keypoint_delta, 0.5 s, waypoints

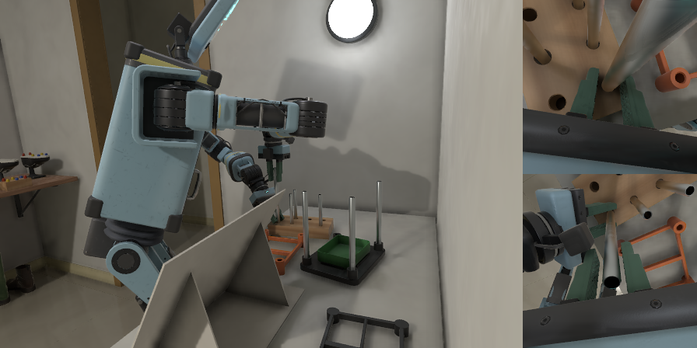R 36 245 1157, 0 100 0, 79 0 -62, 27. L 37 401 1159, 43 73 -52, -77 0 -64, 26. Base. Camera 1176, -1 19 98, 100 6 0

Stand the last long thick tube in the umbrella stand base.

R501494500520500483479500516 L500508500496502499503502505 B500500500
